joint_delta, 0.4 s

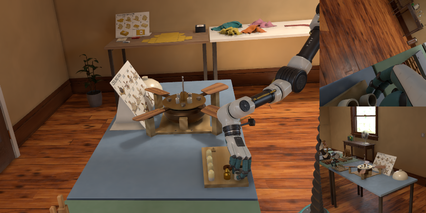R joints 41 3 49 38 -70 -89, 615 -174 800, 25 -6 -97, 26 97 1, 22, tips 15 29 124, 24 67 125, 6 66 125, -10 41 65, -21 39 59. Torso joints 400. Base. Camera 1436 524 1524, -54 -75 -38, -79 61 -9

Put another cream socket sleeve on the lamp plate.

R494500525496485513481t501512497i500493499m500493499r500500497l500500497 B500500500
